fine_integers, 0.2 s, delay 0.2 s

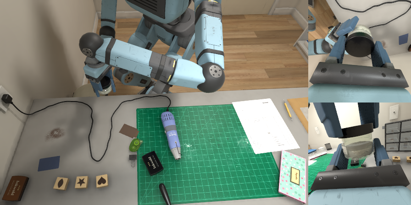R 585 209 209, 42 82 39, 89 -45 0, 56. L 583 207 259, 0 0 -100, 97 26 0, 59. Camera 838 687 840, -44 -37 -82, -66 75 1
58484,20904,20916,-11717,-7136,-17652,5633,58317,20728,25931,19132,24912,-48,5885

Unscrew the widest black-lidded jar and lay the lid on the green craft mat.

58475,20927,20933,-11703,-7144,-17643,4629,58321,20758,26054,19157,24882,-45,4901
